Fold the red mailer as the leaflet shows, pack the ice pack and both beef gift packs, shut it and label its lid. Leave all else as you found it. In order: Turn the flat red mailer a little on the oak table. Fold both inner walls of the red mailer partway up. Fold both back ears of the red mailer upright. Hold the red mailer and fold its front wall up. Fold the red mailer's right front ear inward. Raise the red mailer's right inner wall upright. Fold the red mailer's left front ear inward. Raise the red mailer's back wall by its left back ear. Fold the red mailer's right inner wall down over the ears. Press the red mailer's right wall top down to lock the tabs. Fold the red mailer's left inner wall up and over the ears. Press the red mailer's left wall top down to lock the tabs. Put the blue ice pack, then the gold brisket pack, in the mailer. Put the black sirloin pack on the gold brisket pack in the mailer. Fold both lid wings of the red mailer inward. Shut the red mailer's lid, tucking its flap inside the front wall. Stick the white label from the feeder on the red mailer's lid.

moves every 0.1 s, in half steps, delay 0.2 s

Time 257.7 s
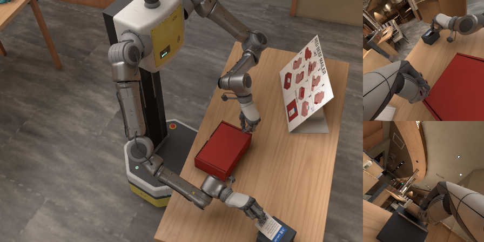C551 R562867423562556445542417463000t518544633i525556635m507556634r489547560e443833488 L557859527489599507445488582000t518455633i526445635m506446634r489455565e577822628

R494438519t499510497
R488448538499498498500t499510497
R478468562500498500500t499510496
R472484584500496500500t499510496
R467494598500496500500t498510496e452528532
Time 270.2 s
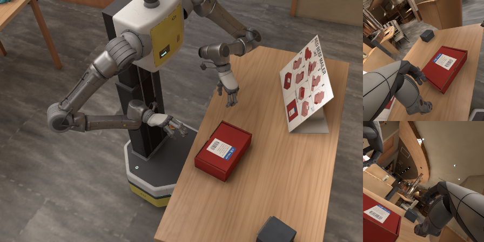C551 R484849514563562453549421463064t512511634i525591635m506591635r489544571e358821523 L536845563488599507444488582054t513485634i526414636m507415636r489457571e571834646

L498500501
hold
hold
hold
L497498502
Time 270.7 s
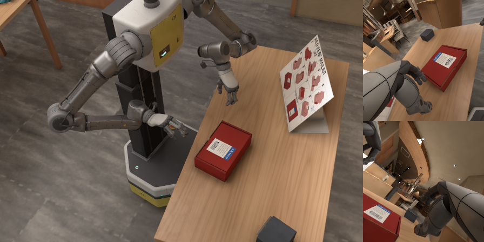C551 R484849514563562453549421463064t512511634i525591635m506591635r489544571e358821523 L536845564488599508444487582054t513485634i526414636m507415636r489457571e567837647

hold
hold
hold
hold
hold
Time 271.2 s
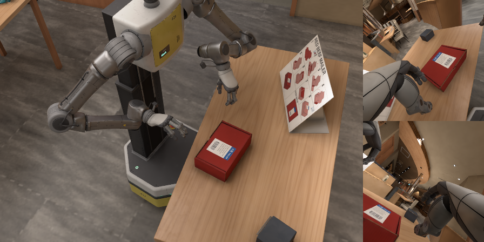C551 R484849514563562453549421463064t512511634i525591635m506591635r489544571e358821523 L536845564488599508444487582054t513485634i526414636m507415636r489457571e567837647

hold
hold
hold
hold
hold
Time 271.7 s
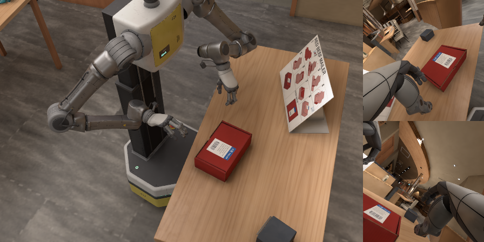C551 R484849514563562453549421463064t512511634i525591635m506591635r489544571e358821523 L536845564488599508444487582054t513485634i526414636m507415636r489457571e567837647

done
